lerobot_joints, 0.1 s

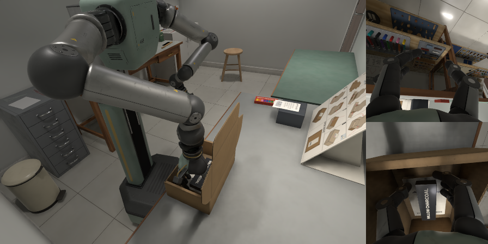R joints 92 67 -123 106 -60 -8 -40, 429 -398 814, 0 0 -100, -98 22 0, 62, tips 0 -43 145, 23 20 146, 0 37 147, -23 37 147. L joints 56 29 -119 125 -73 -75 99, 282 138 735, 41 0 -91, 0 100 0, 99, tips 0 49 145, 23 -19 146, 0 -69 146, -23 -47 147. Torso joints 767. Base. Camera 568 -808 1388, -29 76 -58, 95 30 -9
{"right_j1.pos": 91.8, "right_j2.pos": 66.7, "right_j3.pos": -122.6, "right_j4.pos": 106.4, "right_j5.pos": -59.6, "right_j6.pos": -7.7, "right_j7.pos": -40.2, "right_grip.pos": 49, "right_thumb_x.pos": 0.0, "right_thumb_y.pos": -42.7, "right_thumb_z.pos": 144.9, "right_index_x.pos": 23.0, "right_index_y.pos": 19.6, "right_index_z.pos": 145.9, "right_middle_x.pos": 0.0, "right_middle_y.pos": 37.3, "right_middle_z.pos": 146.8, "right_ring_x.pos": -23.0, "right_ring_y.pos": 37.0, "right_ring_z.pos": 146.6, "left_j1.pos": 55.6, "left_j2.pos": 29.2, "left_j3.pos": -119.4, "left_j4.pos": 125.1, "left_j5.pos": -72.9, "left_j6.pos": -75.1, "left_j7.pos": 98.7, "left_grip.pos": 79, "left_thumb_x.pos": 0.0, "left_thumb_y.pos": 48.6, "left_thumb_z.pos": 144.8, "left_index_x.pos": 23.0, "left_index_y.pos": -19.3, "left_index_z.pos": 146.4, "left_middle_x.pos": 0.0, "left_middle_y.pos": -68.5, "left_middle_z.pos": 146.5, "left_ring_x.pos": -23.0, "left_ring_y.pos": -47.4, "left_ring_z.pos": 146.7, "t1.pos": 766.6, "forward.pos": 0.0, "left.pos": 0.0, "turn_left.pos": 0.0}

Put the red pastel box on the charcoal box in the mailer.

{"right_j1.pos": 92.0, "right_j2.pos": 66.9, "right_j3.pos": -122.6, "right_j4.pos": 106.6, "right_j5.pos": -59.8, "right_j6.pos": -7.6, "right_j7.pos": -40.2, "right_grip.pos": 51, "right_thumb_x.pos": 0.0, "right_thumb_y.pos": -43.0, "right_thumb_z.pos": 144.9, "right_index_x.pos": 23.0, "right_index_y.pos": 37.2, "right_index_z.pos": 146.4, "right_middle_x.pos": 0.0, "right_middle_y.pos": 38.6, "right_middle_z.pos": 146.8, "right_ring_x.pos": -23.0, "right_ring_y.pos": 39.2, "right_ring_z.pos": 146.6, "left_j1.pos": 55.6, "left_j2.pos": 29.2, "left_j3.pos": -119.4, "left_j4.pos": 125.1, "left_j5.pos": -72.9, "left_j6.pos": -75.1, "left_j7.pos": 98.7, "left_grip.pos": 79, "left_thumb_x.pos": 0.0, "left_thumb_y.pos": 49.0, "left_thumb_z.pos": 144.8, "left_index_x.pos": 23.0, "left_index_y.pos": -19.2, "left_index_z.pos": 146.5, "left_middle_x.pos": 0.0, "left_middle_y.pos": -68.8, "left_middle_z.pos": 146.4, "left_ring_x.pos": -23.0, "left_ring_y.pos": -47.9, "left_ring_z.pos": 146.8, "t1.pos": 766.6, "forward.pos": 0.1, "left.pos": 0.1, "turn_left.pos": 0.0}
